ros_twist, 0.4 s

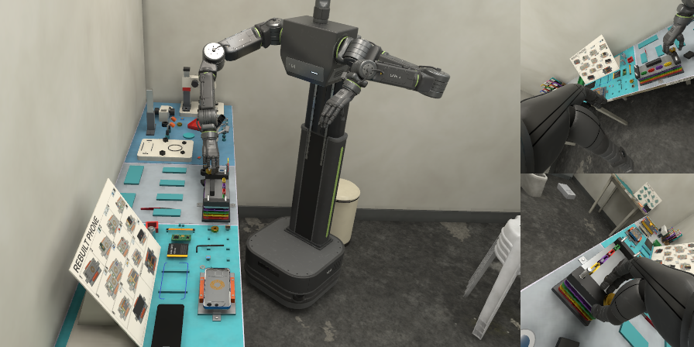R 570 -62 102, 1 0 -100, 58 82 0, 26, tips 16 21 104, 20 59 105, 6 60 106, -8 34 56, -18 32 50. L 385 325 387, 0 0 -100, -97 25 0, 81, tips 13 10 103, 18 -89 104, 3 -90 105, -11 -90 102, -24 -88 86. Base. Camera 1742 1115 1016, -68 -55 -48, -66 75 7

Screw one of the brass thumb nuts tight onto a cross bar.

right_twist: {linear: {x: 0.019, y: 0.006, z: -0.002}, angular: {x: 0.00, y: 0.00, z: 0.00}}
right_gripper: {position: 0.027}
right_thumb: {thumb_x: -0.007, thumb_y: -0.004, thumb_z: 0.001}
right_index: {index_x: 0.000, index_y: 0.000, index_z: 0.000}
right_middle: {middle_x: 0.000, middle_y: 0.000, middle_z: 0.000}
right_ring: {ring_x: 0.000, ring_y: 0.000, ring_z: 0.000}
right_little: {little_x: 0.000, little_y: 0.000, little_z: 0.000}
left_twist: {linear: {x: 0.002, y: -0.003, z: 0.000}, angular: {x: 0.00, y: 0.00, z: 0.00}}
left_gripper: {position: 0.081}
left_thumb: {thumb_x: 0.000, thumb_y: 0.000, thumb_z: 0.000}
left_index: {index_x: 0.000, index_y: 0.000, index_z: 0.000}
left_middle: {middle_x: 0.000, middle_y: 0.000, middle_z: 0.000}
left_ring: {ring_x: 0.000, ring_y: 0.000, ring_z: 0.000}
left_little: {little_x: 0.000, little_y: 0.000, little_z: 0.000}
cmd_vel: {linear: {x: 0.000, y: 0.000}, angular: {z: 0.000}}
